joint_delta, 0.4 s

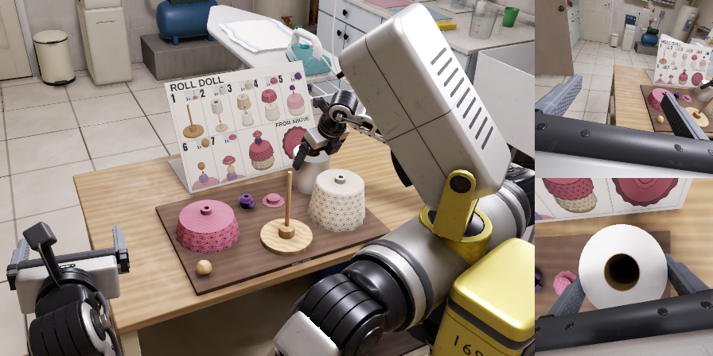R joints 63 40 -50 89 -128 91 38, 583 -257 94, 43 -3 -90, -6 -100 0, 98. L joints 4 49 66 119 -84 88 -17, 348 451 333, 92 -36 -19, -37 -93 -4, 110. Torso joints 370. Camera -234 597 800, 64 -54 -55, -64 -77 2

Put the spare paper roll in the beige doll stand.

R527500507499521524480498
